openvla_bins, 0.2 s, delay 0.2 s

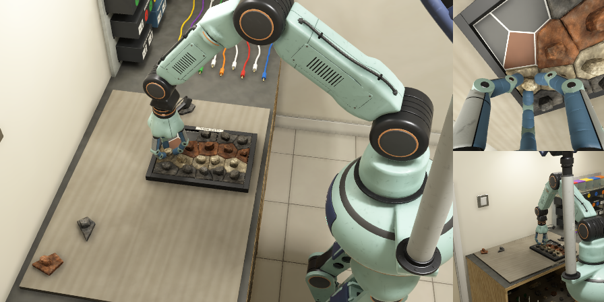R -161 -4 1500, -2 65 76, 40 70 -60, 21, tips 0 -17 146, 16 10 146, -17 9 146. Base. Camera 1145, 1 -68 -73

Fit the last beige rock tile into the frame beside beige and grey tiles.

127 119 116 128 127 130 73 128 126 128 130 129 128 126 129 128 128 128 128
